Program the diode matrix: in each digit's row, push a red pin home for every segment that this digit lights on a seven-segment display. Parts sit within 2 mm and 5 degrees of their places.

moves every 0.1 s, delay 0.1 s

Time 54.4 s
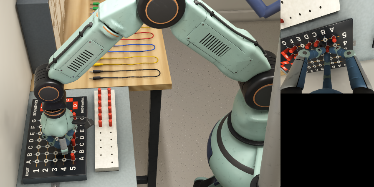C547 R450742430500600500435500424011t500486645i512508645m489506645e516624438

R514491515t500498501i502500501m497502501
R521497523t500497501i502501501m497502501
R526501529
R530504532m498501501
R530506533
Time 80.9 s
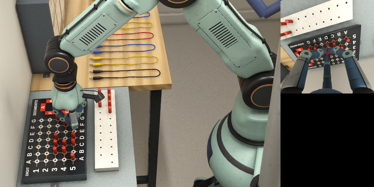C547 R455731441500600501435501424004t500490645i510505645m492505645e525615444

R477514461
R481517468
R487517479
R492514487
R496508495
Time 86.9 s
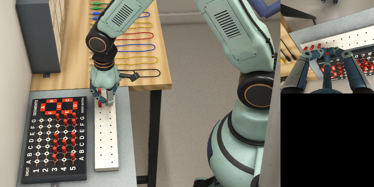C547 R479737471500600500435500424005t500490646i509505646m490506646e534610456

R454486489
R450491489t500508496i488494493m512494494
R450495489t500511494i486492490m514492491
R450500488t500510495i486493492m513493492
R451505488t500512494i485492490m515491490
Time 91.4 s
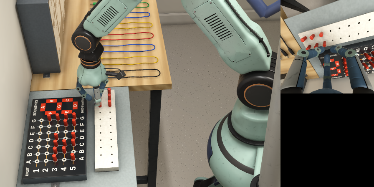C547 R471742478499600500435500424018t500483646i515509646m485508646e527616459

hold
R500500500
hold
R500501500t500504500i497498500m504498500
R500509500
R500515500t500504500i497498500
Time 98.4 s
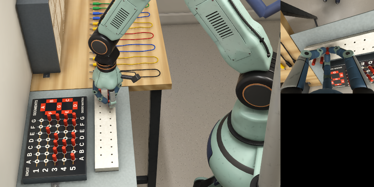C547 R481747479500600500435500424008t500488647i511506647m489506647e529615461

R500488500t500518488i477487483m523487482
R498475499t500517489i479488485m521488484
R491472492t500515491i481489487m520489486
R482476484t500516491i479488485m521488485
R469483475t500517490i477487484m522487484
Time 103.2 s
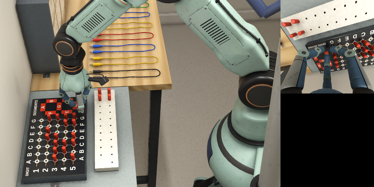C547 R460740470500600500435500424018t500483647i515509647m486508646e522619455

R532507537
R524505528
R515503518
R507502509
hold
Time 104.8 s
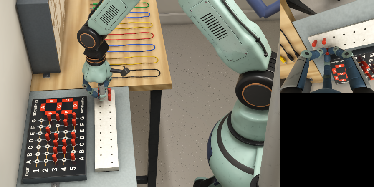C547 R473746486500600500435500424005t500490646i509505646m490506646e526618464

R493477489t500515491i480489486m521488486
R487481478t500516491i480488486m522488485
R480485468
R475488461
R472490456m521488485
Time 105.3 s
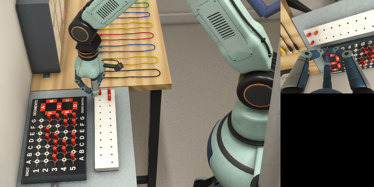C547 R467734476500600501435500424004t500490645i509505645m490506645e529614458

R471494453
R471497453
R471499454
R471502454
R474506458
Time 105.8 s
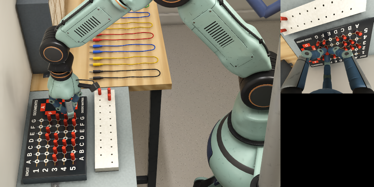C547 R451731451500600501435501424004t500490645i509505645m490506645e522619447

R476510462
R480515468
R484517475
R489515483
R494512490
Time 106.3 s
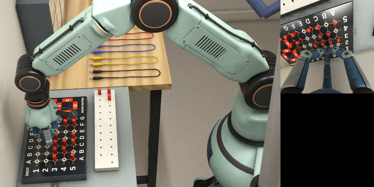C547 R439737432500600500435501424004t500490645i509505645m490506645e512629439

R498507496
hold
hold
hold
R499502500
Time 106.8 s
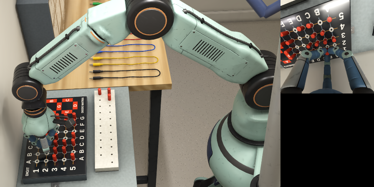C547 R438741429500600500435500424004t500490645i509505645m490506645e510631437

R499504500
R499506500
R499507500
R500511500i480489486
R500514500
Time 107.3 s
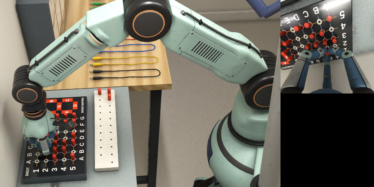C547 R437743429500600500435500424004t500490645i509505645m490506645e509633437

R500514500
R500512500
R500505501t500517490i479488485
R500499500i478488484m522487485
R499498500
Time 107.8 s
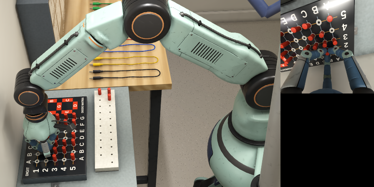C547 R438746429500600500435500424004t500490645i509505645m491506645e508634437

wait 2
R500500500t500513493i483491489m517490489
Rt500505498i494497497m506496497
R500498501t500499500i501500500m499500500
R500496501t500497500i503501500m497502500
R500491500t500496499i503502499
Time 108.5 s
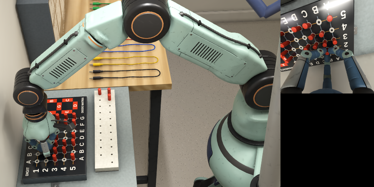C547 R437745429500600500435500424007t500489646i510505646m489506646e509633437

R500487500
R504487504t500498500i501501500
R508490511t500498501i502501501m499501501
R515494521t500498501i502501501m498501501
R522497529t500498501i502501501
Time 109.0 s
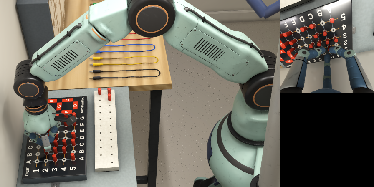C547 R439739432500600500435500424013t500485646i513507645m487508646e512629439

R529499537
R532501542
R533503544t500499500i501501500
R533504544
R533504543
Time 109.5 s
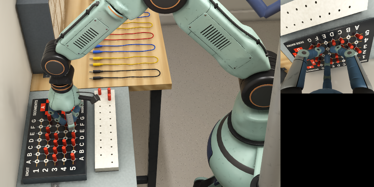C547 R455739452499600500435499424017t500483646i515508646m486508647e520620448

R533504543
R534504544
R533504542
R528504537
R523503531
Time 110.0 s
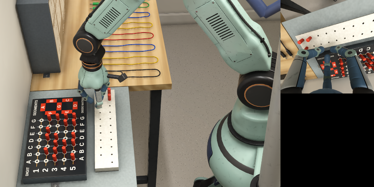C547 R473742476499600500435499424018t500483646i515509646m486508647e529615458

R516502521
R509501513
R504501505
R501500501
hold
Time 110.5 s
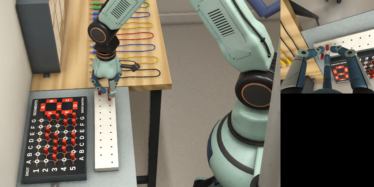C547 R481743486500600500435500424018t500483646i515509646m486508647e532614463

hold
R500509500t500504500i496498500m504498500
R500516500
R500512500t500504500m504497500
R500505500t500504500i496498500m504497500
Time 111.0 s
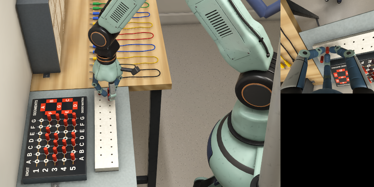C547 R481747486500600500435500424012t500486646i513507646m488507647e530615464

R501502500t500504500i496498500m503498500
R501499500t500506497i493496496m508496495
R500487500t500513492i483490488m518490487
R498475498t500516489i478487483m523487482
R493473490t500514492i480488486m519489487
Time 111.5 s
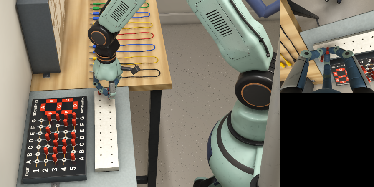C547 R481744486500600500435500424005t500489645i510506646m492504645e530615464

R487477480t500516491i478488484m521489486
R479482469t500518489i476486481m523488483
R472486460i475486481
R470490455
R470493454
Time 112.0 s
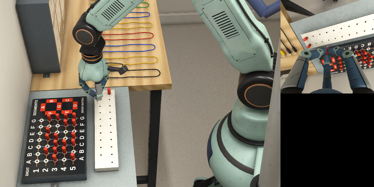C547 R470733471500600501435500424004t500490645i510505645m492504645e533611456

R469496454
R470498455
R470500456
R470501456
R470503455
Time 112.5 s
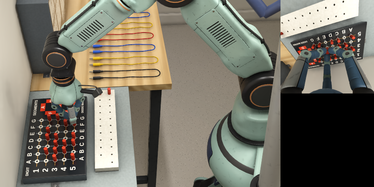C547 R454731446500600501435501424004t500490645i510506645m492504645e524616446

R471507456
R474513462
R478517468
R486518479
R492516487
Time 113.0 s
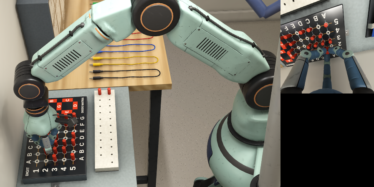C547 R440737425500600500435501424004t500490645i510506645m492504645e513628436

R496509494
Rm524489483
hold
hold
hold
R499501500
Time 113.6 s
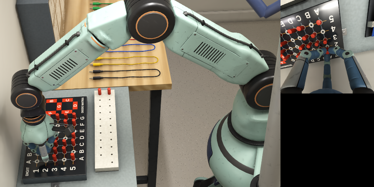C547 R438741423500600500435500424004t500490645i510506645m492504645e510631434

R498501500
R499502501i475485480
R500503501
R500505500
R500507500
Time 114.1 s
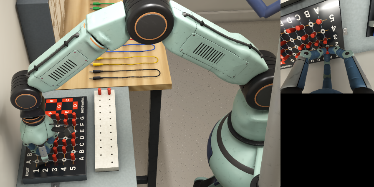C547 R438742423500600500435500424004t500490645i510505645m492504645e510632434

R499511500
R500515500
R500514500
R500512501
R500505500t500519488m525486480
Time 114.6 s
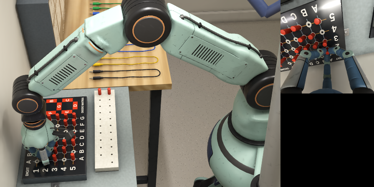C547 R438745423499600500435499424004t500490645i510505645m492504645e508634434

R500500500t500520488i474485480
R500499500t500520487i473485479m526485479
hold
Rm526486479
hold
Rt500516491i479488485m520489485
Rt500505497i492496496m507496496
Rt500499500i501500500m499500500
R500499500t500497500i503501500m497501500
R500496500i502501500m498501500
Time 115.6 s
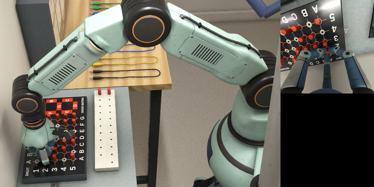C547 R438745423500600500435500424006t500489645i511506646m491504645e509634434

R500488500
R501481502
R505482511t500499500i501501500m497502500
R511487522t500497501m497503501
R517493535i502502501m496503501
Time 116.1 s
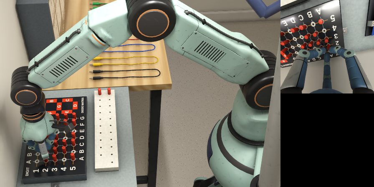C547 R439738425500600500435500424011t500487645i513507646m489505645e512630435

R522498544t500497501
R524502549t500498501
R524504550
R524505549
R525506549
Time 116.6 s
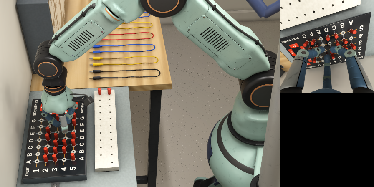C547 R450737448499600500435499424018t500483646i515509646m485508646e519622446

R524506548
R525506550
R524506549
R524506548
R521505542
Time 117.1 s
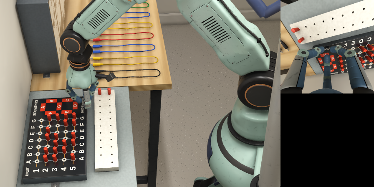C547 R464741476500600500435500424018t500483647i515509646m485508646e524618459

R517503535
R512502524
R507502514
R503501506
R501500502
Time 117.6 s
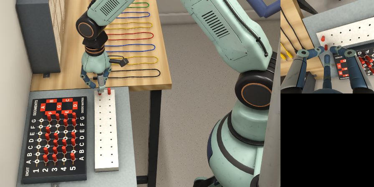C547 R472743492500600500435500424018t500483647i515509646m485508646e527618466

hold
hold
R499509500t500505500i496498500m504498500
R500516500
R500513500t500505500
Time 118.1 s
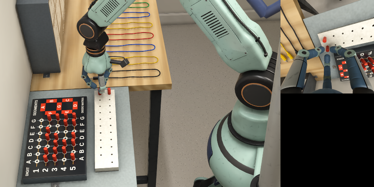C547 R472745493500600500435500424015t500485647i514508647m486508646e527619467

R500505500t500505500i496497500m504498500
Rt500502499i497498499m502499499
R500499499t500509495i487493493m512493493
R500491499t500516490i479488485m521488485
R499481499t500517490i479488484
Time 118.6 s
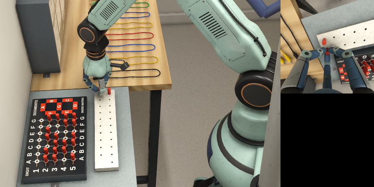C547 R472747492500600500435500424006t500489646i510506646m490506646e525620467

R497477496t500515491i480488485
R493478490t500516491i479488485m520489486
R485481480t500516490m521488485
R478484470t500517490i479488484
R473488463
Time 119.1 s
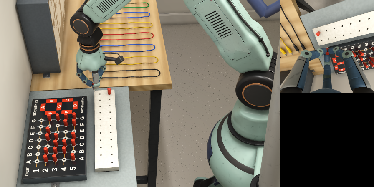C547 R468736486500600500435500424004t500490645i509505645m490505645e529616463

R469490458
R468493456
R468495455i478487484m522488484
R468498456
R468500456
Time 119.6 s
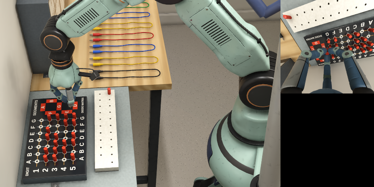C547 R450731462500600501435501424004t500490645i509505645m490505645e522619453

R468503456
R469507458
R472513462
R478517469
R485518479
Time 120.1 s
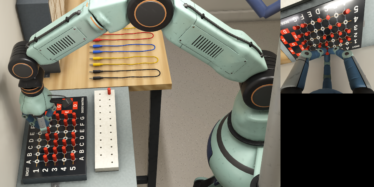C547 R434735440500600500435501424004t500490645i509505645m491505645e511630443

R491516488
R496510494
R499503498
hold
hold
hold
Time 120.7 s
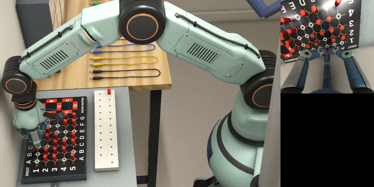C547 R431740435500600500435500424004t500490645i509505645m491505645e507636440

R500502500
R500504500
R500506500
R500508501
R499512501
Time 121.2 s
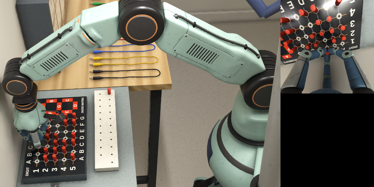C547 R431743435500600500435500424004t500490645i509505645m491505645e506637440

R499514500
R500513500
R500511500
R500505500i477487483m522488484
R500499500t500518489i477487482m523487483
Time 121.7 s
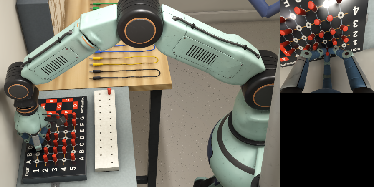C547 R430746435499600500435500424004t500490645i509505645m491505645e505639440

R500499500i476486482
R500499500
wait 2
Rt500510495i487493492m513493492
Rt500501500i499500500m501500500
R500498500t500498500i502501500m498501500
R500496500t500496500i503502500m497502500
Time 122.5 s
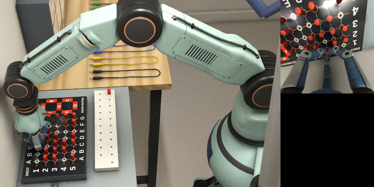C547 R430745435500600500435500424007t500489646i510506646m490506646e505639440

R500490500i502501499
R501485502
R507486509t500499500i502501500
R515489518t500498501i502501501m499501501
R525493529i502501501m498501501
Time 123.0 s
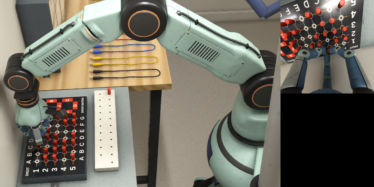C547 R433739438500600500435500424013t500485646i513508645m487507645e508635441

R532496538t500498501
R535499541t500498500
R536501541
R535503541
R535504541
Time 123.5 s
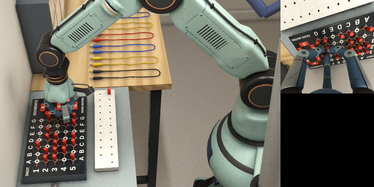C547 R451738459499600500435499424017t500483646i514508646m486508646e518623450

R535505541
R536506541
R535506541
R534505540
R530504535
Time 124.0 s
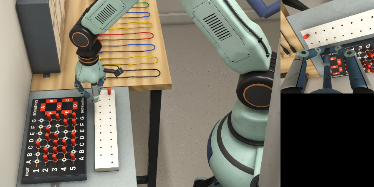C547 R470741481499600500435499424017t500482646i514508646m486508646e527617460

R525504529
R517502520
R510501511
R505500506
hold
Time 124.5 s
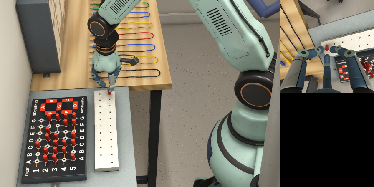C547 R480743493500600500435500424017t500482646i514508646m486508646e531615466

hold
hold
R499509499t500505500i496498500m504498500
R499517499
R499513500
R500506500t500505500i496498500m504498500
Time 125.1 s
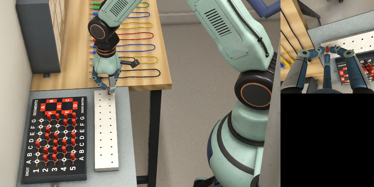C547 R480746493500600500435500424012t500486646i512507646m488507646e529617467

Rt500506497i492495496m508496496
R500499500t500514492i482489488m518490488
R500488500t500519487i475485480m525485480
R499475498t500517490i478487484m522487484
R494471490
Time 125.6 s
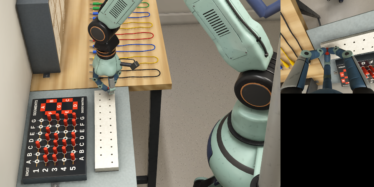C547 R480746493500600500435500424005t500489645i509505645m491505645e530616467

R486475481t500517490i478487483m522487484
R476481470m522487483
R470486461
R467490458
R467493457
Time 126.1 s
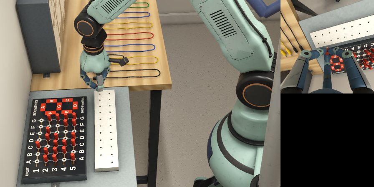C547 R471733480500600501435501424004t500490645i509505645m491505645e532613459

R468497457t500518489i477486482m523486483
R468499457
R467502457
R467505457
R467508457
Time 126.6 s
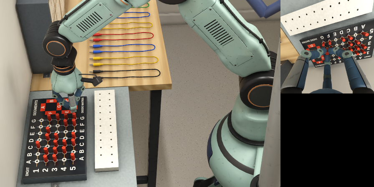C547 R453731457500600501435501424004t500490645i509505645m491505645e523618450

R468511458
R469514459
R470516461
R477514470
R486511481
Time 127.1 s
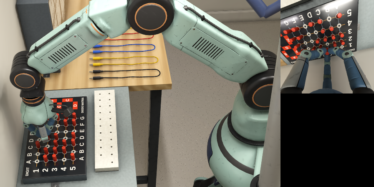C547 R435738434501600500435501424004t500490645i509505645m491505645e510632439

R493505492
R498501498
hold
hold
R500502501
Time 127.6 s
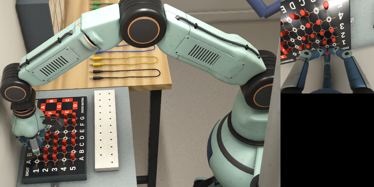C547 R431741428500600500435500424004t500490645i509505645m491505645e507636437

R500504501
R500506500
R499508500
R499511500
R500514500
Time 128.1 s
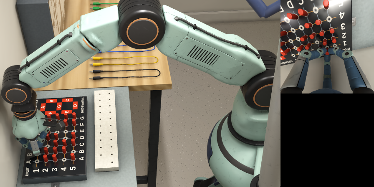C547 R431743429500600500435500424004t500490645i509505645m491505645e506637437

R501514500
R501513500
R500505500t500519488i476486481m524486481
R500499500
R500498500t500520487i475485480m525485480
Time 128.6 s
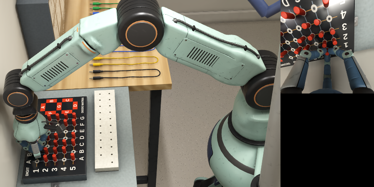C547 R431746429499600500435500424004t500490645i508505645m491505645e505639437

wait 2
Rt500511494i486492491m514492491
R500500500t500499500i499500500m501500500
R500498500t500498500i502501500m498501500
R500495500t500496500i503502500m497502500
R500486500t500490500i509505500m491505500
